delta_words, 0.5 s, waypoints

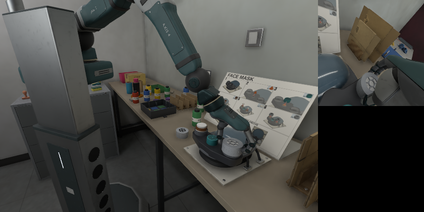R 233 303 438, 11 99 11, 74 -1 -67, 55, tips 6 10 124, 21 80 126, 3 81 124. Base. Camera 420, -1 36 93, 100 3 0

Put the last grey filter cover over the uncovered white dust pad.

R left 1 down 1 cw 1 open 21t508491500i500512499m501510501
